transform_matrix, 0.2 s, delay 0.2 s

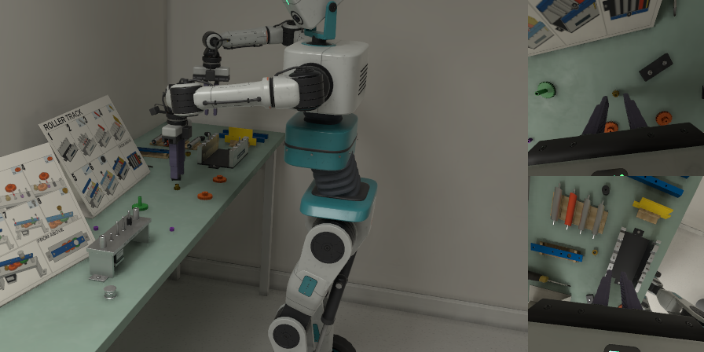R 514 -310 184, 0 0 -100, -98 -22 0, 20. L 497 34 58, 0 0 -100, 0 -100 0, 36. Base. Camera -265 1754 719, 25 -91 -33, -96 -28 4
right matrix: 0.216 -0.976 0.000 0.514 -0.976 -0.216 0.003 -0.310 -0.002 -0.001 -1.000 0.184; gripper: 0.020
left matrix: 1.000 0.001 -0.001 0.497 0.001 -1.000 -0.002 0.034 -0.001 0.002 -1.000 0.058; gripper: 0.036
base: 0.000 0.000 0.000

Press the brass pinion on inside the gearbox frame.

left matrix: 1.000 0.001 -0.001 0.499 0.001 -1.000 -0.001 0.035 -0.001 0.001 -1.000 0.029
